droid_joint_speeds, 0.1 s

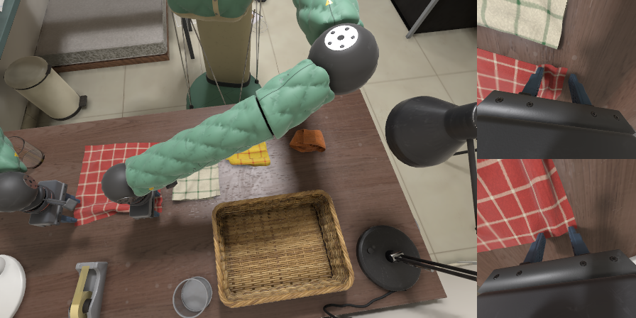R joints 92 38 -111 82 -86 70 -61, 901 -260 28, 0 0 -100, 97 24 0, 46. L joints 93 19 -112 84 94 -69 -12, 844 -22 28, 0 0 -100, 97 24 0, 50. Torso joints 589. Base. Camera 963 258 740, -39 -7 -92, -16 99 -1

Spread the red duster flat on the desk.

[0.21, 0.13, 0.00, 0.23, 0.06, 0.13, 0.06, 0.59, 0.27, 0.04, -0.08, 0.25, 0.17, -0.01, 0.14, 0.55, -0.074, 0.000, 0.000, 0.00]
